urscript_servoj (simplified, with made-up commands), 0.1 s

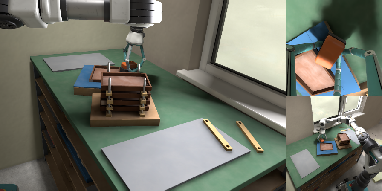R joints 61 96 -66 81 -80 79 -41, 413 -623 856, 6 8 -99, -90 -44 -9, 37, tips 0 -39 199, 6 17 194, -5 17 194. Torso joints 296. Base. Camera -738 -484 1290, 88 -17 -44, -15 -99 8
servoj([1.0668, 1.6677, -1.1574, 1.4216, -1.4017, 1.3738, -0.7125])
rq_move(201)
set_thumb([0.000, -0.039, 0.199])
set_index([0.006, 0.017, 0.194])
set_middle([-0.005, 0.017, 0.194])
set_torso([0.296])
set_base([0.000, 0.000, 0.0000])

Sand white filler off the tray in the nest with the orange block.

servoj([1.0719, 1.6015, -1.1225, 1.3127, -1.4238, 1.4187, -0.7616])
rq_move(222)
set_thumb([0.000, -0.004, 0.189])
set_index([-0.006, -0.004, 0.186])
set_middle([0.007, -0.003, 0.186])
set_base([0.000, 0.000, 0.0010])
